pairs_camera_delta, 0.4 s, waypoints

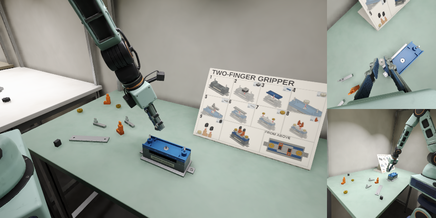R -22 51 634, 35 69 63, 53 41 -74, 21. Base. Camera 460, 1 -88 -47

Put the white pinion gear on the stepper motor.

position x=+28 y=+38 z=-58 rotation rx=-0.4 ry=+0.2 rz=+0.0 grip=-11
